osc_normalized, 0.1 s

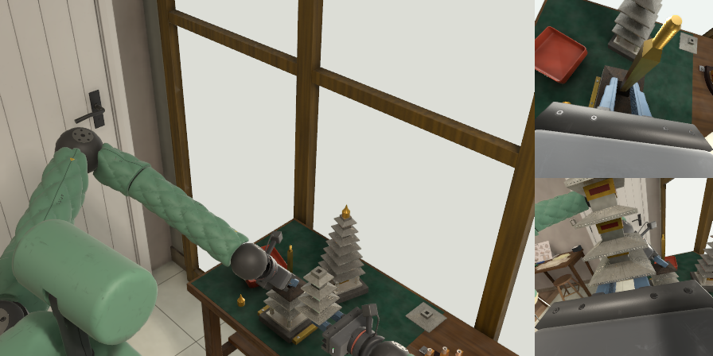R 547 -173 300, 28 96 0, 96 -28 0, 25. L 736 -10 157, 66 -18 -73, -27 -96 0, 23. Camera -350 -586 1314, 71 42 -56, 51 -86 -1

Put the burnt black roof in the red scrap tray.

[0.000, 0.000, 0.000, 0.000, 0.000, 0.000, 0.71, -0.004, 0.001, 0.031, 0.000, 0.000, 0.000, 0.73]
